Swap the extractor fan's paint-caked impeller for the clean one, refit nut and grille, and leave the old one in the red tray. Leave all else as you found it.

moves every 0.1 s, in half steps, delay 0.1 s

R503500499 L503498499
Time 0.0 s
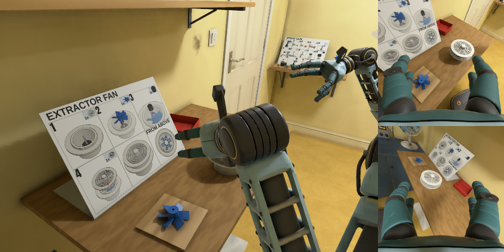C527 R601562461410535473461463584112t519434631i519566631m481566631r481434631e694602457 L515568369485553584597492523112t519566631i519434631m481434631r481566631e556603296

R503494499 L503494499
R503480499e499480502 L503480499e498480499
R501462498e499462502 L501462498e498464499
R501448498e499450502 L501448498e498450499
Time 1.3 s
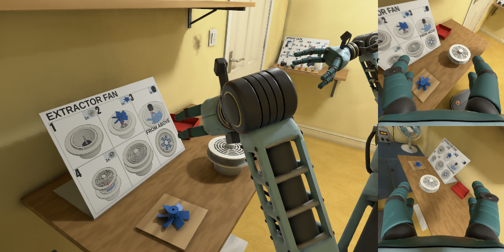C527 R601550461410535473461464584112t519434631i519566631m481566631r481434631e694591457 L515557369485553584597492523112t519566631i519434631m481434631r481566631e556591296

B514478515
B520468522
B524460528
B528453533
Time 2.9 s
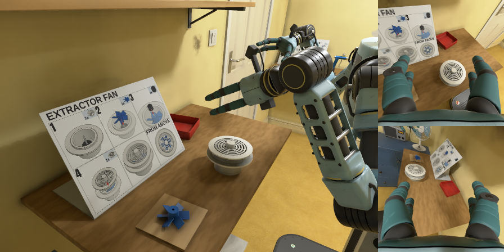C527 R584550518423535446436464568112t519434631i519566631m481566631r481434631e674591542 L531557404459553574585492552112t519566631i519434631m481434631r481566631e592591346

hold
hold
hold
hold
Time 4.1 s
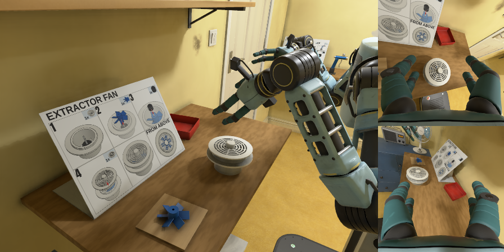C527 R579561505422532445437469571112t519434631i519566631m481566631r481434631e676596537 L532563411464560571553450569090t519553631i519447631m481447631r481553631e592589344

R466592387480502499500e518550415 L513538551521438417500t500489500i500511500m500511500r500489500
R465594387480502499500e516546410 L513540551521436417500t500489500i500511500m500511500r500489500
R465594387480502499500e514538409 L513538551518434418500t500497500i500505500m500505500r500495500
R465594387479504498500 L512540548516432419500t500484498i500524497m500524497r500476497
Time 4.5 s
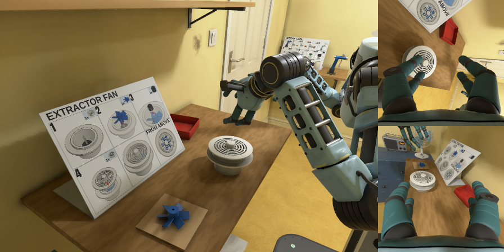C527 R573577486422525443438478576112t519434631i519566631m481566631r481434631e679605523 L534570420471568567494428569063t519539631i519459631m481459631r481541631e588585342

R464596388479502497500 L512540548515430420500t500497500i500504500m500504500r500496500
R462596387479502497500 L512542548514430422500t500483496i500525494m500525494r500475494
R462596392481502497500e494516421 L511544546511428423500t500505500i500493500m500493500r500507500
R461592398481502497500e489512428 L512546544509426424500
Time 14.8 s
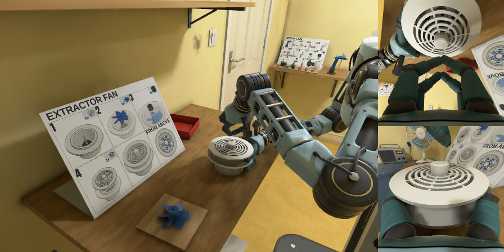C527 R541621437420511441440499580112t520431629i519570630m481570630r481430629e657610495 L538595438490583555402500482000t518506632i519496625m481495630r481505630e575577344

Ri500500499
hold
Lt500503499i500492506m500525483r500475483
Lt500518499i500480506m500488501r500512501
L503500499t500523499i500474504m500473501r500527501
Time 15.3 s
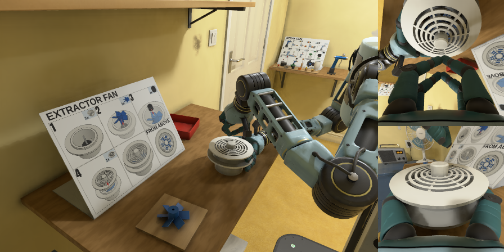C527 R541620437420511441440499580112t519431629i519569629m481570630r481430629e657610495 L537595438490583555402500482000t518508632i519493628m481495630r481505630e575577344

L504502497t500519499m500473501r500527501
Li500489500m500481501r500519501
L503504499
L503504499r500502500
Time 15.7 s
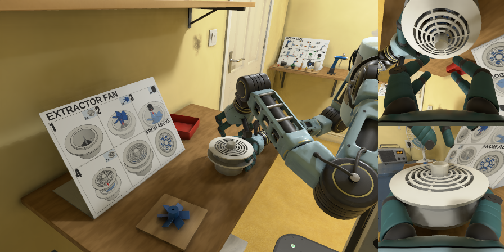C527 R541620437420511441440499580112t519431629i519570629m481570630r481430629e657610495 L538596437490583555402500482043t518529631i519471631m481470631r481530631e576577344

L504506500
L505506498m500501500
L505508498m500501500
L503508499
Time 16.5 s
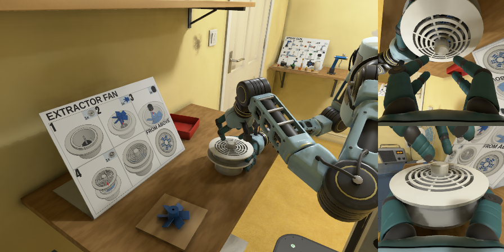C527 R541620437420511441440499580112t519431629i519570629m481570630r481430629e657610495 L538599437490583555402500482043t518530631i519470631m481469631r481530631e577578343

L502516501
L502516501
L502516501
L502514501
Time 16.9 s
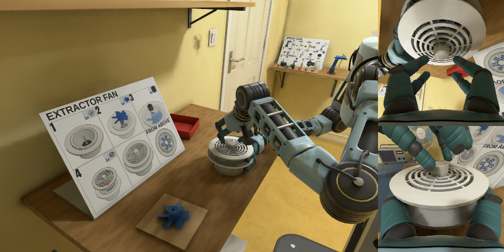C527 R541620437420511441440499580112t519431629i519570629m481570630r481430629e657610495 L538602437490583555402500482043t518530631i519470631m481469631r481530631e578579343

L502512501
L502508501
hold
L504502500
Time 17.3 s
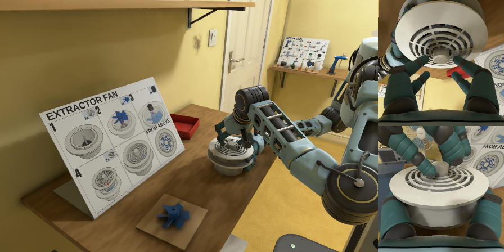C527 R541620437420511441440499580112t519431629i519570629m481570630r481430629e657610495 L538604437490583555402500482043t518530631i519470631m481469631r481530631e579579343

hold
hold
hold
Lt500496500i500504500m500505500r500495500
Lt500495500
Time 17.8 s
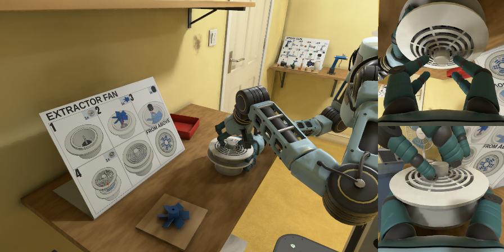C527 R541620437420511441440499580112t519431629i519570629m481570630r481430629e657610495 L538604437490583555402500482043t518530631i519470631m481470631r481530631e579579343

Li500504500m500505500r500495500
Lt500495500i500504500m500506500r500495500
Lt500495500i500504500m500506500r500495500
Li500504500m500506500r500495500
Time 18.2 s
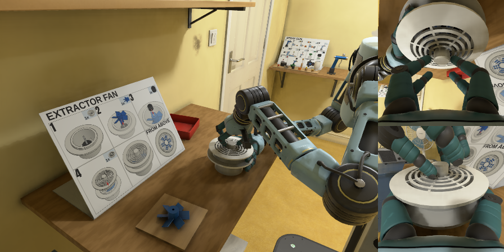C527 R541620437420511441440499580112t519431629i519570629m481570630r481430629e657610495 L538604437490583555402500482032t518524631i519475631m481476631r481524631e579579343

Lt500501500i500504500m500506500r500495500
L502498501i500504500m500506500r500495500
Li500504500m500506500r500495500
Li500504500m500506500r500495500
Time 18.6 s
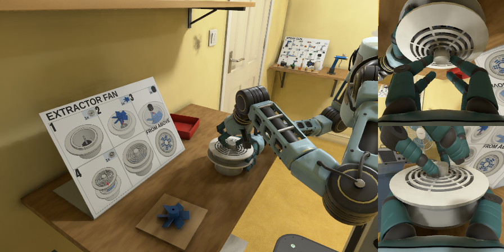C527 R541620437420511441440499580112t519431629i519570629m481570630r481430629e657610495 L538604437490583555402500482029t518524631i519479631m481483631r481518631e579579343

Li500499500m500506500r500495500
Lm500506500r500495500
Lm500506500r500495500
Lm500506500r500495500
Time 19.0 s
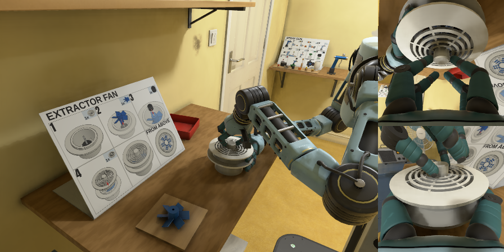C527 R541620437420511441440499580112t519431629i519570629m481570630r481430629e657610495 L538604437490583555402500482030t518524631i519478631m481490631r481513631e579579343

Lm500505500r500495500
Lr500495500
Li500501500
Lt500487496i500519493m500519490r500482491
Lt500497500i500504500m500502499r500496499
Lt500497500i500506499m500507497r500493497
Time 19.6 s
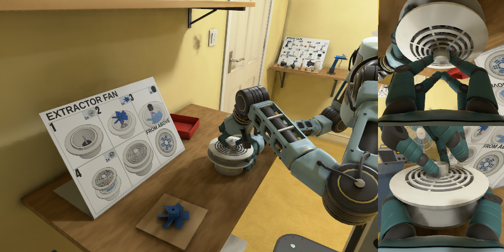C527 R541620437420511441440499580112t519431629i519570629m481570630r481430629e657610495 L538604437490583555402500482025t518521631i519481631m481495631r481506631e579579343

Lt500484494i500526488m500526483r500474484
Lt500471485i500542472m500540465r500460466
Lt500467481i500547464m500544456r500456457
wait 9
R502504501
R502506501
R502510501
R502512501 L502496501
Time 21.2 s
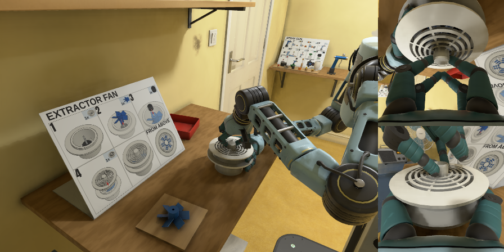C527 R541621437420511440440499580112t519431629i519570629m481570630r481430629e657610495 L538604437490583555402500482022t518520630i519481631m481496631r481505631e579579343

Ri500500501 L502492501
R502512501i500499502 L502488501
Ri500497503 L502486501
R502512501i500498502 L502486501
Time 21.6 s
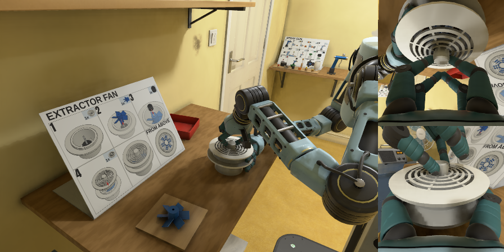C527 R541621437420511441440499580112t520431629i519570630m481570630r481430629e657610496 L538604437490583555402500482022t518520630i519481631m481496631r481505631e579579343

L500488500
Ri500498500 L500486500
L500480500
R502510501 L500474500
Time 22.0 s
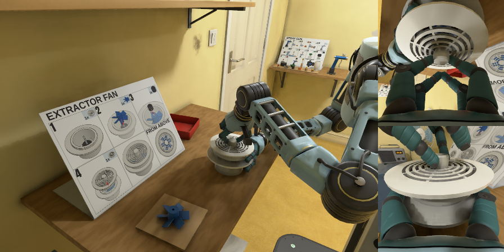C527 R541621437420511441441499580112t520431630i519570630m481570630r481430629e657610496 L538601437490583555402500482022t518519629i519481631m481496631r481505631e578579343

R502508501 L500470500t501469483i500547463
R502506501 L500470500
L501478503
hold
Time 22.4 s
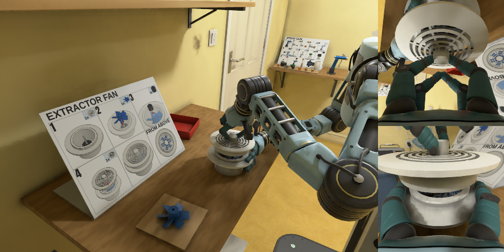C527 R541621437420511441440499580112t520431629i519569630m481570630r481430629e657610496 L538596437490583555402500482022t519520630i519481631m481496631r481505631e576577343

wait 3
Ri500501500
Ri500501499
Ri500501499 L500500500
Ri500501499
hold
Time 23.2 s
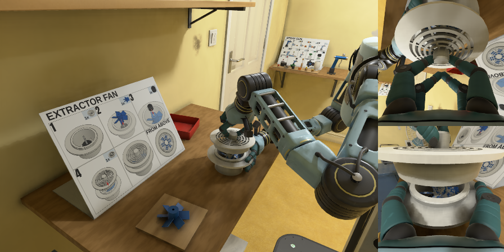C527 R541621437420511441440499580112t520431630i519570629m481570630r481430629e657610496 L538595437490583555402500482022t519520630i519481631m481496631r481505631e576577343

hold
L488482519500498500500
L476466539
R501508503 L460452567500496500500e426502573
L455452591500494500500e419514605
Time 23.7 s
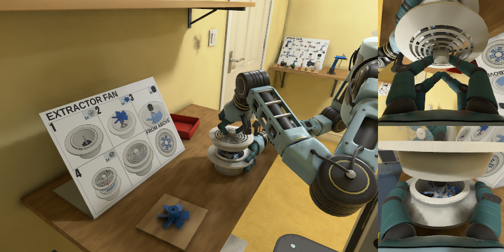C527 R541621436420511441440499580112t520432630i519570629m481570630r481430629e657610496 L536593440490583555402500481022t519520630i519481631m481496631r481505631e572576346

L458462617499494502500e423522629
L467482633499494502500
L484510641501494503500
L501538639501492503500
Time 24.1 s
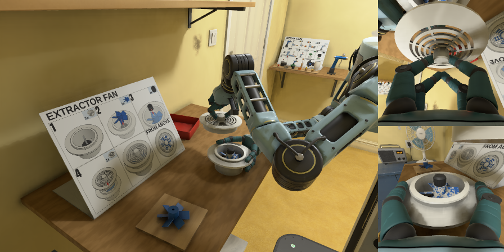C527 R541621437420511441440499580112t520431629i519570629m481570630r481430629e657610496 L528587457489583554402501478022t519520630i519481631m481496631r481505631e559579366

L517564627501492503500
L528582614502492501500
L533592595502492501500
L535594578
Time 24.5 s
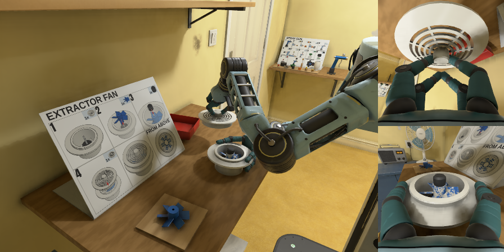C527 R541621437420511441440499580112t520431629i519570629m481570630r481430629e657610496 L529596480486584553403500474022t519519629i519481631m481496631r481505631e556583385

L531588555502494501500
R502508501 L525580539
L516566521502496501500t499470484i501547463
L509552509
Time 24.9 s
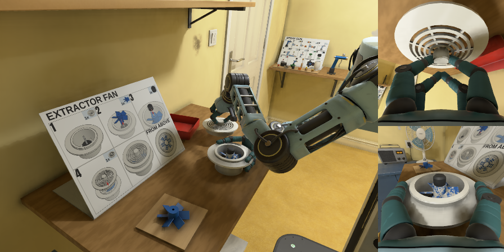C527 R541621437420511441440499580112t520431629i519570629m481570630r481430629e657610496 L534611491484583553404500471022t519519629i519481631m481496631r481505631e560589392

L505532503i501547463
Li501547463
Li501547463
Li501547463
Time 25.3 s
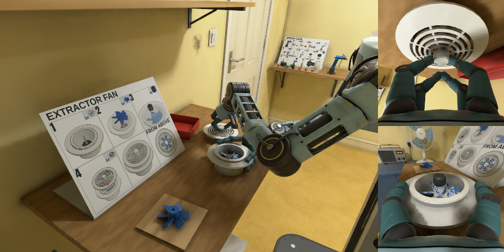C527 R541621437420511441440499580112t520431629i519570629m481570630r481430629e657610496 L535618493483583553405500470022t518520630i519481631m481496631r481505631e562591392

Li501547463
Li501547462
Lt500484494i501528486m500527483r500473483
Lt500499500i500500501m500499500r500501500
Lt500502500i500498500m500498500r500502500
Lt500503500i500496500m500496500r500504500
Lt500510500i500490499m500485499r500515499
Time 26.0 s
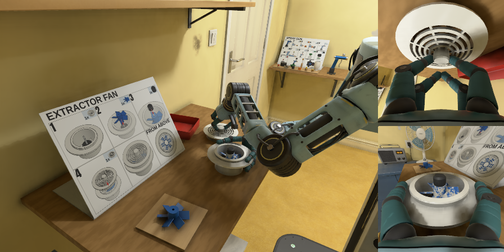C527 R541621437420511441440499580112t520431629i519570629m481570630r481430629e657610496 L535618493483583553405500470026t518522630i519479631m481494631r481508631e563591392

Lt500512501i500489500m500480500r500519500
Lt500507501i500495500m500482500
Lt500499501i500500501
Lt500495500i500502500
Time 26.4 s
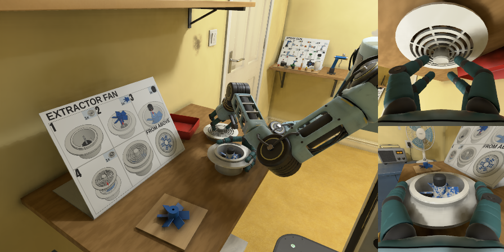C527 R541621437420511441440499580112t520431629i519570629m481570630r481430629e657610496 L535618493483583553405500470046t518533631i519470631m481477631r481524631e563591392

hold
L500492500
L500480500
L498462495496516509500
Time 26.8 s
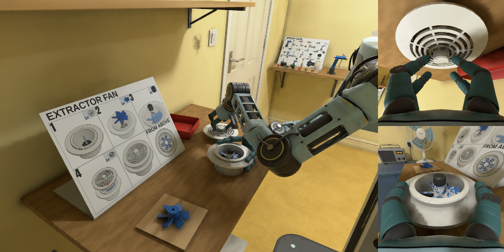C527 R541621437420511441440499580112t520431629i519570629m481570630r481430629e657610496 L535618493483583553405500470040t518528631i519472631m481473631r481527631e562591392

L493450488487542522500
L488450474479574539500
L482456460472598548500
L479466447470612552500
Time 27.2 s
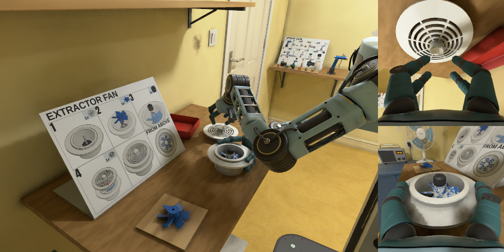C527 R541621437420511441440499580112t520431629i519570629m481570630r481430629e657610496 L534611491485585551401487491040t518528631i519472631m481472631r481527631e558586391

L478474440470620552500
L480480437472624551500
L485482437473626549500
L487484436477626547500
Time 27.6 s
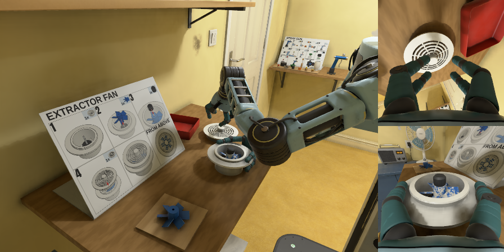C527 R541621437420511441440499580112t520431629i519570629m481570630r481430629e657610496 L531605479491590543435462566039t518528631i519472631m481472631r481527631e551574383

L493486434478628545500
L497488434480628541500
L502490434481630538500
L504490433485632535500
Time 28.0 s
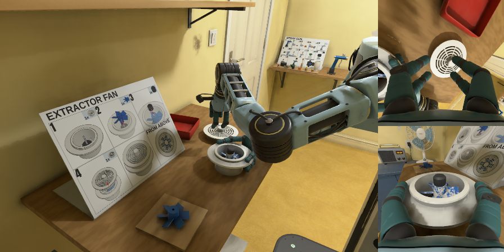C527 R541621437420511441440499580112t520431629i519570629m481570630r481430629e657610496 L529603469496593537500463593039t518528631i519472631m481472631r481527631e550569377

L509492433486632533500
L515492434489634530500
L519494436491634527500
L522494437493634523500
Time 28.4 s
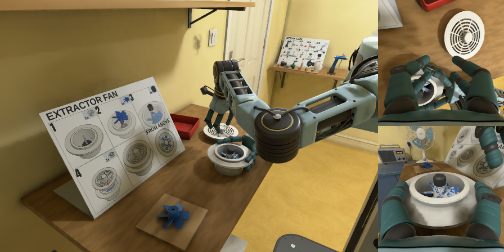C527 R541621437420511441440499580112t520431629i519570629m481570630r481430629e657610496 L531602457502596529573479565039t518528631i519472631m481472631r481527631e550564370

L526496439494634521500
L532498440496636518500
L535500444498636517500
L537508447501636512500
